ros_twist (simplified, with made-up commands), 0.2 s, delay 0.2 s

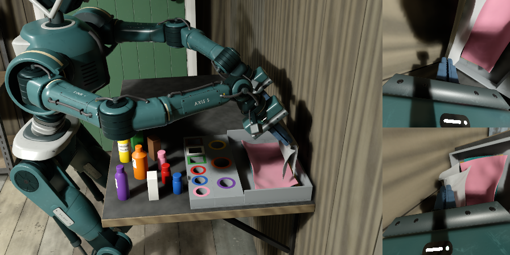R 713 -202 982, 64 15 -76, -74 -15 -66, 2. L 677 -16 984, 65 14 -75, -73 -16 -66, 2. Base. Camera 627 -1234 1608, -14 85 -50, 99 15 -3

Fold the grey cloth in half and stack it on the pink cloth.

right_twist: {linear: {x: 0.000, y: 0.000, z: 0.000}, angular: {x: 0.00, y: 0.00, z: 0.00}}
right_gripper: {position: 0.000}
left_twist: {linear: {x: 0.000, y: 0.000, z: 0.000}, angular: {x: 0.00, y: 0.00, z: 0.00}}
left_gripper: {position: 0.000}
cmd_vel: {linear: {x: 0.000, y: 0.000}, angular: {z: 0.00}}
